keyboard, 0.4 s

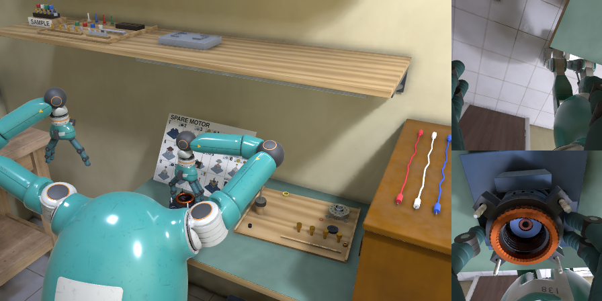R -149 874 1288, -5 100 -6, 87 1 -50, 86, tips 0 -54 145, 12 49 147, -12 49 147. L -565 720 1312, 0 100 0, 98 0 -22, 126, tips 0 75 145, 12 -74 147, -12 -74 147. Camera 1815, 0 46 89, 100 0 0

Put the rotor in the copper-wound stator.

R> r2 z6 thumb 0 3 0 index 0 -1 0
